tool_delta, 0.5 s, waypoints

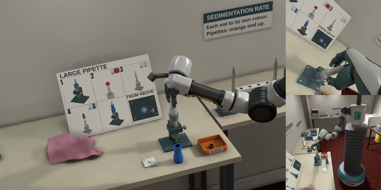R 31 902 1502, 1 100 -1, -19 1 98, 27, tips 14 26 124, 24 68 125, 6 68 125, -10 42 62, -22 40 56. Base. Camera 1910, -5 50 87, 100 10 0

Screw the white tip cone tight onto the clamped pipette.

R499501499500500376499t500500500i500500500m500500500r500500503l500500502 B500500500
